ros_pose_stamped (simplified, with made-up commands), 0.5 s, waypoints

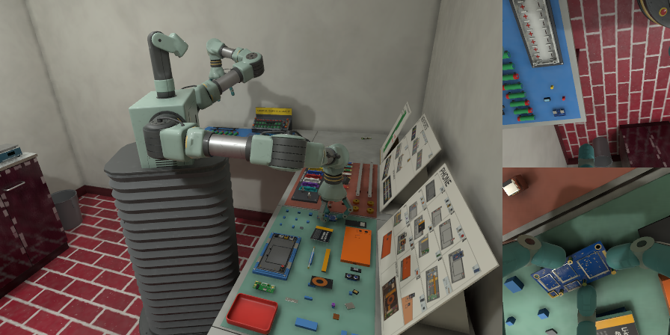R 569 -157 808, 0 0 -100, 20 -98 0, 38, tips 0 -27 133, 23 13 132, -23 14 133. L 165 589 1122, 0 0 -100, 0 -100 0, 142, tips 0 82 147, 71 -41 147, -71 -41 147. Base. Camera 281 -1075 1450, 1 91 -42, 100 -4 -6
right_pose: {position: {x: 0.5691, y: -0.1574, z: 0.8085}, orientation: {x: 0.995, y: 0.099, z: 0.000, w: 0.000}}
right_gripper: {position: 0.0379}
right_thumb: {thumb_x: 0.0000, thumb_y: -0.0274, thumb_z: 0.1327}
right_index: {index_x: 0.0230, index_y: 0.0135, index_z: 0.1324}
right_middle: {middle_x: -0.0230, middle_y: 0.0138, middle_z: 0.1326}
left_pose: {position: {x: 0.1645, y: 0.5890, z: 1.1220}, orientation: {x: 1.000, y: 0.000, z: -0.001, w: 0.001}}
left_gripper: {position: 0.1421}
left_thumb: {thumb_x: 0.0000, thumb_y: 0.0820, thumb_z: 0.1466}
left_index: {index_x: 0.0711, index_y: -0.0411, index_z: 0.1465}
left_middle: {middle_x: -0.0711, middle_y: -0.0410, middle_z: 0.1465}
base: {forward: 0.0000, left: 0.0000, turn_left: 0.000}

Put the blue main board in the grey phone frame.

right_pose: {position: {x: 0.5693, y: -0.1575, z: 0.8147}, orientation: {x: 0.995, y: 0.099, z: 0.000, w: 0.000}}
right_gripper: {position: 0.0352}
right_thumb: {thumb_x: 0.0000, thumb_y: -0.0267, thumb_z: 0.1322}
right_index: {index_x: 0.0217, index_y: 0.0128, index_z: 0.1322}
right_middle: {middle_x: -0.0213, middle_y: 0.0120, middle_z: 0.1314}
left_pose: {position: {x: 0.1651, y: 0.5880, z: 1.1225}, orientation: {x: 1.000, y: 0.000, z: -0.001, w: 0.001}}
base: {forward: 0.0000, left: 0.0002, turn_left: 0.000}
